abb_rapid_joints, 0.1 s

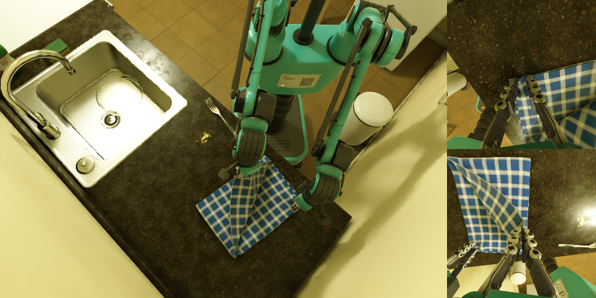R joints 12 30 119 0 90 54, 586 -297 299, 0 1 -100, -92 -40 0, 2. L joints -22 58 116 0 90 57, 675 -88 193, 0 0 -100, 57 -82 0, 21. Torso joints 203. Camera 857 -402 1220, -36 5 -93, 2 100 4
T_ROB_R: MoveAbsJ [12.2,30.3,118.8,0.4,89.9,54.1], vmax, fine, tool0;
T_ROB_R: g_MoveTo 2.1;
T_ROB_L: MoveAbsJ [-22.3,58.2,116.3,0.2,89.7,57.1], vmax, fine, tool0;
T_ROB_L: g_MoveTo 21.0;
Set_torso [202.7];

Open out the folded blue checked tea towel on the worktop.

T_ROB_R: MoveAbsJ [12.2,30.4,118.8,0.4,89.9,54.1], vmax, fine, tool0;
T_ROB_R: g_MoveTo 0.0;
T_ROB_L: MoveAbsJ [-22.3,58.4,116.6,0.2,89.7,57.1], vmax, fine, tool0;
T_ROB_L: g_MoveTo 16.1;
